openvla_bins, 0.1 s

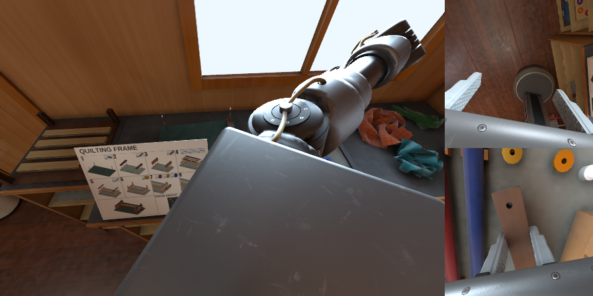R 392 -67 867, 1 61 80, 41 72 -55, 33. L -584 299 127, 0 61 80, 44 -72 55, 110. Base. Head -64 53. Camera 699, 0 -61 -80

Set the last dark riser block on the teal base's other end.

116 120 117 128 125 123 0 128 128 128 128 128 128 255 128 128 128 128 128
